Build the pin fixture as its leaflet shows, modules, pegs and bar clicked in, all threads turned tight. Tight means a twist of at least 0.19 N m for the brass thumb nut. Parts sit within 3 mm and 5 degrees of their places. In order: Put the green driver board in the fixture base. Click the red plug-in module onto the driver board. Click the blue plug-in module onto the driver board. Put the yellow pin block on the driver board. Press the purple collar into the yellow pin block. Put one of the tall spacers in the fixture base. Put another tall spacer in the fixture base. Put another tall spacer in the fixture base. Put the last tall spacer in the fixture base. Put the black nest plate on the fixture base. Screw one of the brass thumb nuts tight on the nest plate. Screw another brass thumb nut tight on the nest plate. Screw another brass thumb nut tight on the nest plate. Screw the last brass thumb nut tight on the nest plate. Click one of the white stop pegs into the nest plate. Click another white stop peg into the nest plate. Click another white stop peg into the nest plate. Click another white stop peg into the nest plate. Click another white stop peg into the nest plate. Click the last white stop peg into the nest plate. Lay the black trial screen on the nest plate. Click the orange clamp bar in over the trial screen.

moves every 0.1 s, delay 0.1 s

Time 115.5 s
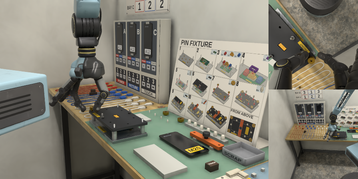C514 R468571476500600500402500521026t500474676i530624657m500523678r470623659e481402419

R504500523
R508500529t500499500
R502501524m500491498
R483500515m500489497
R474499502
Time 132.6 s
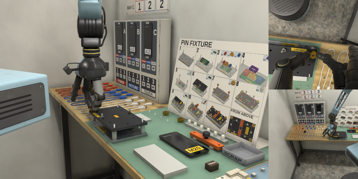C514 R469572482498600503444497583016t500479674i530608670m500519677r470607670e473401424

Rt500519492i500500501m500470486r500497501
R500500500t500502499i500503498m500497499r500504498
Rt500499500i500504498m500500501r500506496
Rm500500499
R500500499500502500500t500499500m500500499
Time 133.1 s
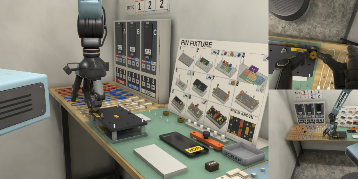C514 R469572482498600503445497583020t500478675i530608670m500520678r470606670e473401424

Rm500500499
R500498500t500496500m500502500
R500494500i500501499m500502500
R500490500
R500488500i500505496m500503500r500507496
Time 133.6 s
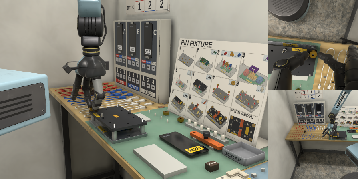C514 R469571481498600503446497584025t500475675i530609670m500523678r470608669e472400423

R500488507501497500500i500510493r500510493
R499488521501492499500t500499501r500511492
R498490536501488497500r500510492
R498494548502485496500t500499501i500511491
R497497554503483497500r500505496
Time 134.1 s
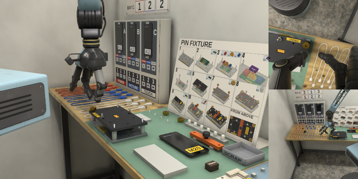C514 R469564490500600504438497578030t500473675i530615665m500526678r470619661e472399422

R498499556503482497500t500499500i500508493
R498500556504482496500
R496500556505482497500
R497500555505483497500i500501499
R499500555505483497500
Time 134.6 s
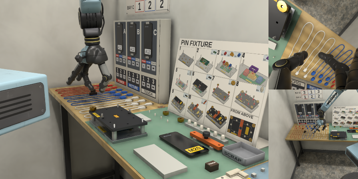C514 R467563520504599510415498553031t500472676i530624658m500526678r470624657e474410434

R497500556505482497500i500501499
R498500556505482498500
R498500555506482498500i500502498
R499500555506483498500
R497500556506483499500e511536520
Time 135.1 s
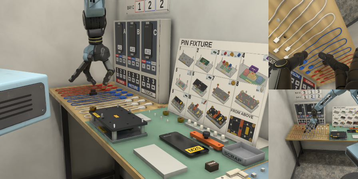C514 R467564550503598518403499522031t500471676i530623658m500526678r470624657e478425446

R498500556506482499500
R499500556506482500500
R498500556506482500500
R498501555506483500500i500503497
R498503552506484500500
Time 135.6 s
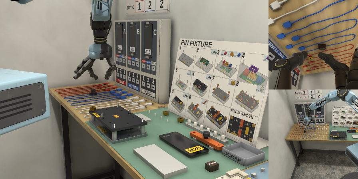C514 R465564583496596527401500486031t500471676i530623659m500526678r470624657e482448458

R499506548506485500500
R500513541506486501500e484546521
R500519535505488501500
R499521528505489500500
R499522517504492500500
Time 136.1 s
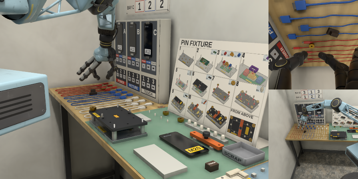C514 R465570605486594531408500460031t500471676i530622659m500526678r470624657e474475470

R500519507503495500500
R500510502
hold
R500500500
hold
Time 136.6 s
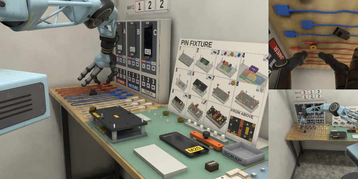C514 R465576609484593533411501454031t500471676i530622659m500526678r470624657e471486473

R500502499
R500509500
R500516500
R500518500
R501513500
